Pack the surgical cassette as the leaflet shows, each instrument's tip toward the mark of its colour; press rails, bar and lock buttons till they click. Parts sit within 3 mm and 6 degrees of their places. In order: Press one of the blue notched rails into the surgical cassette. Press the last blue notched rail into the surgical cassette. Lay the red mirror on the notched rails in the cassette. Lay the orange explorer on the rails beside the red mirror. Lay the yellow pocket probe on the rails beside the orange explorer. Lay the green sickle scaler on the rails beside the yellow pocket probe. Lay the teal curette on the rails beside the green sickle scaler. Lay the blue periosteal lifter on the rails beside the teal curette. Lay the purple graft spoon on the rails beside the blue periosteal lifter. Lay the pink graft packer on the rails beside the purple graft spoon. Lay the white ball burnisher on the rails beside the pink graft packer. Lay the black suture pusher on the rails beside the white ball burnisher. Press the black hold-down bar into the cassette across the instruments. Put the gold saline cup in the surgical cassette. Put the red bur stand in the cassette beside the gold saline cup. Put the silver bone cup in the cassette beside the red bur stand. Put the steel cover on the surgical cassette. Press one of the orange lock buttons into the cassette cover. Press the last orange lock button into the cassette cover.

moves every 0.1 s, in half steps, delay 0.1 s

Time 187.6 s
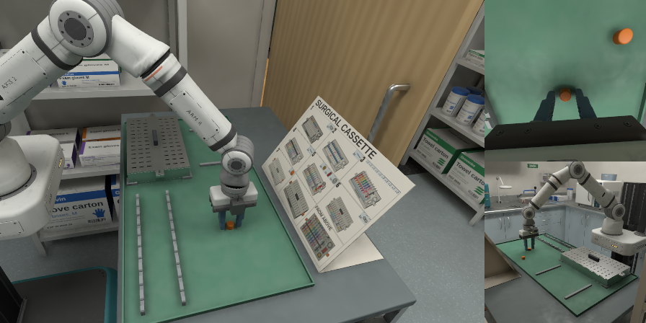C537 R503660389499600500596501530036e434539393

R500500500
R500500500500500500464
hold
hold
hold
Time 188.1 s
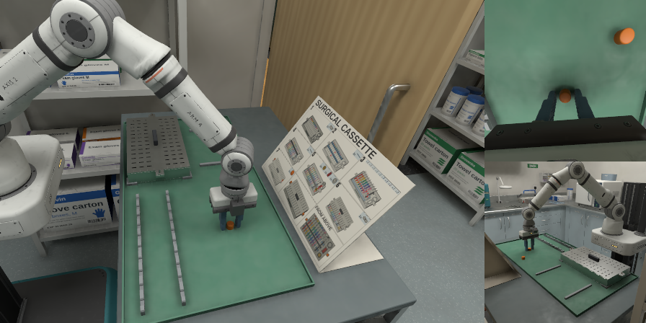C537 R503661389499600500596501530022e434539393

hold
hold
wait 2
R498488499
R497472501
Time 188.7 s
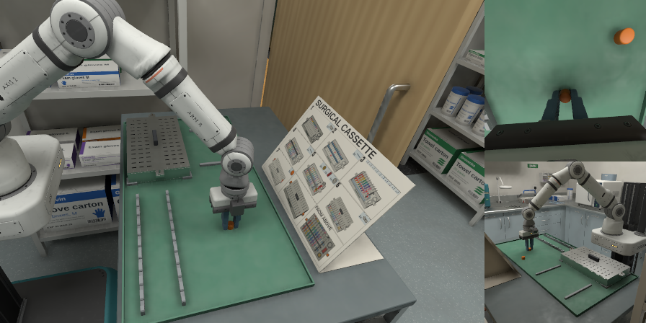C537 R503660389499600500596501530019e434538393

R494450504
R486434511
R465428525
R443436539
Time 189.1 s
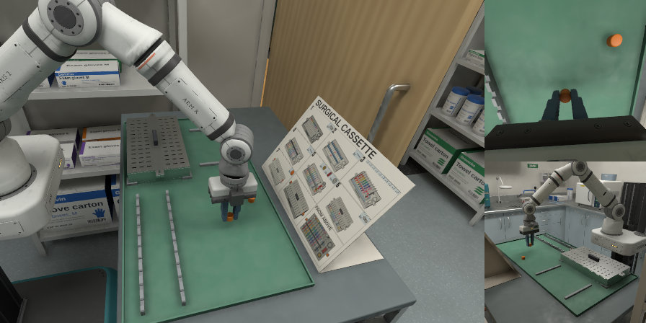C537 R502651390499600500596501530019e429533394

R429456550
R422476555
R418492558
R417498560
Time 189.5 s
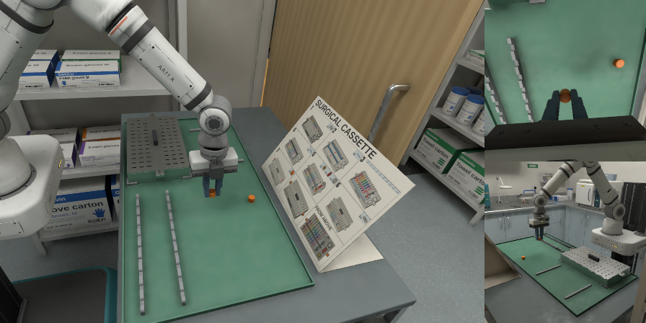C537 R485640402500600500596501530019e414519401

R417498560
R417500560
R417500560
R418502558
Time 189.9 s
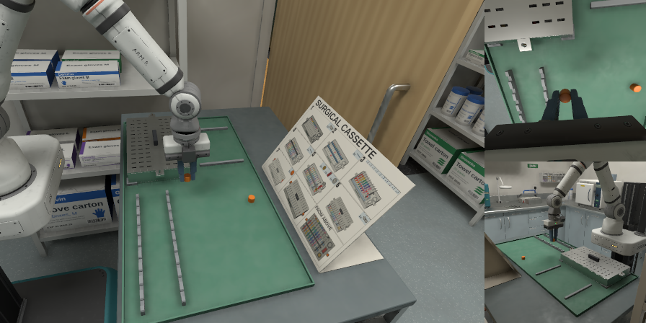C537 R467640415500600499596501529019e403512406

R422504555
R428510551
R451516536
R472520520
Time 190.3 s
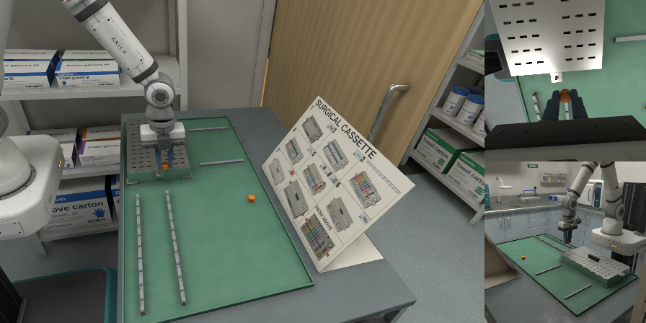C537 R451642426499600499596501530019e396509410

R489518508
R498512504
hold
hold
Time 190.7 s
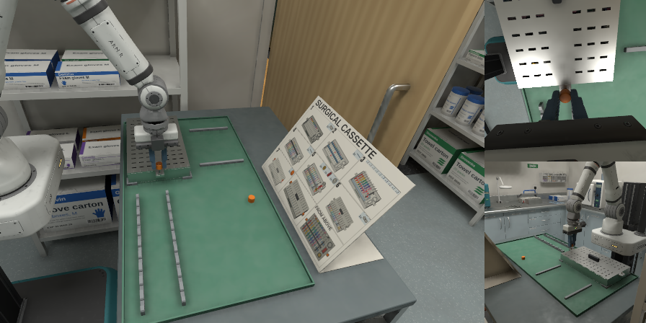C537 R449645428499600500596501530019e397510412

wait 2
R501502498
R501506498
R500508500
R500510500
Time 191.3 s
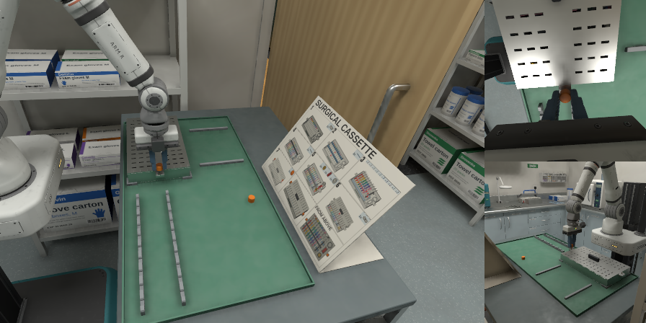C537 R449646428499600500596501529019e398511412

R498510499
R500510500
R500506500
hold
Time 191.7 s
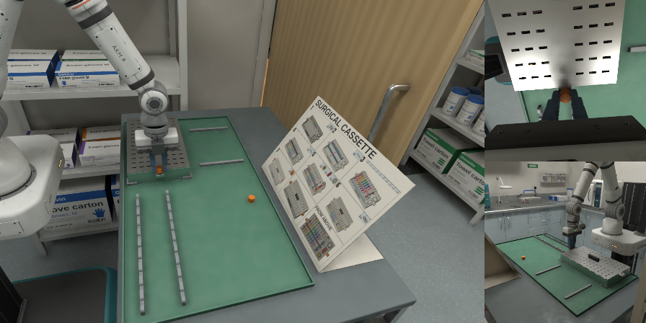C537 R449648428499600500596501530019e400511412

hold
R500508500
R500516500
R500518500
R500520500
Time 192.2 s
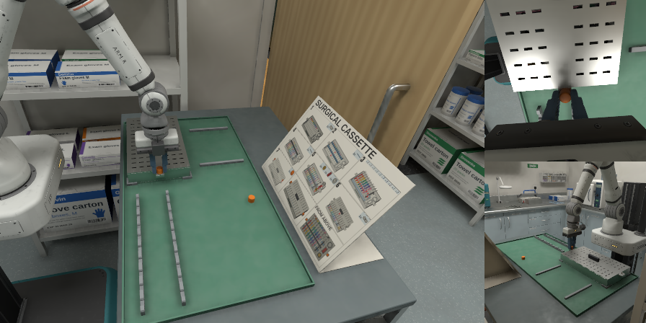C537 R449649428500600500596501530019e401512412

R500522500
hold
R500514500
R500506500
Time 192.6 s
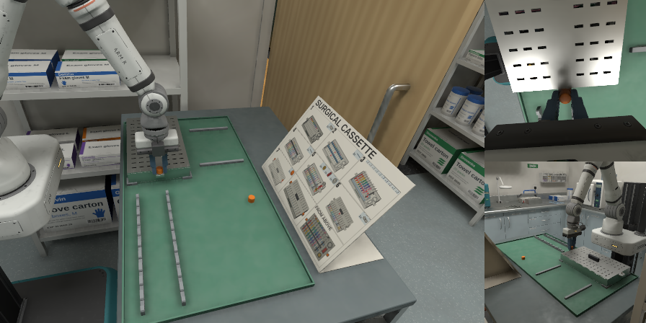C537 R449649428499600500596501530019e401512413

R500498500
R500492500
hold
R500490500
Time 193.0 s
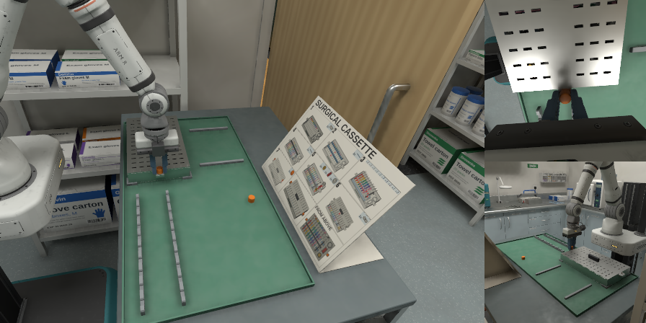C537 R449649428499600500596501530019e401512412

hold
hold
R498500499
hold
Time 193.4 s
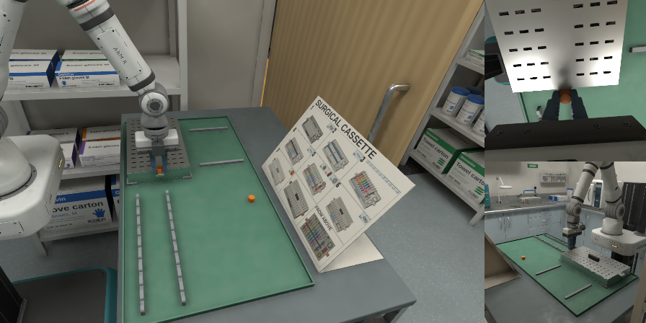C537 R449649428499600499596501530019e401512412

hold
hold
R500500500
hold
hold
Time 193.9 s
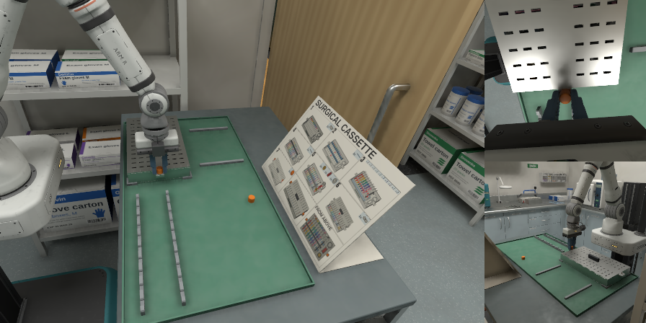C537 R449649428499600500596501530019e401512413

hold
R500500500500500500510
hold
hold
hold
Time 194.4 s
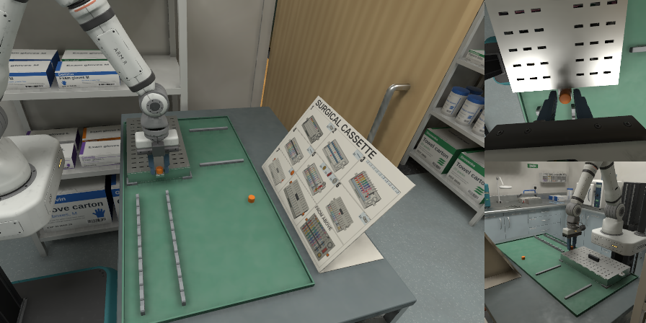C537 R449650428499600500596501530029e401512413

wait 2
R498486499
R501472498
R510452498
R527442495500500500507
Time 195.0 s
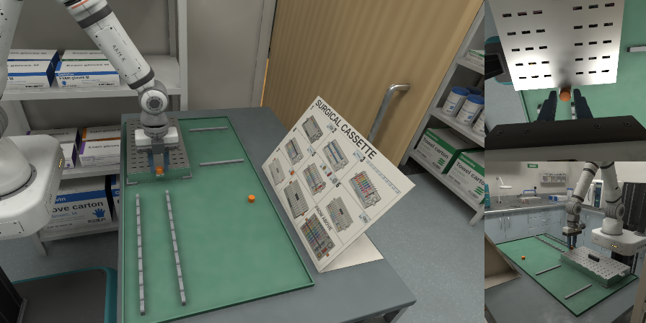C537 R449645427499600499596501530029e397510411

R559454489
R590476484
R606494483
R607500481
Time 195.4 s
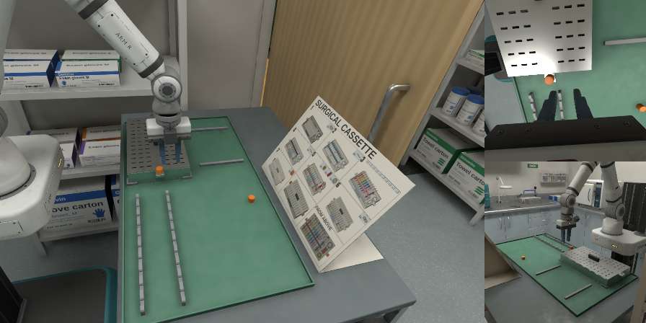C537 R464637425499600500596501530029e403513409

R605498481
R605498481
R607500481
R607502481
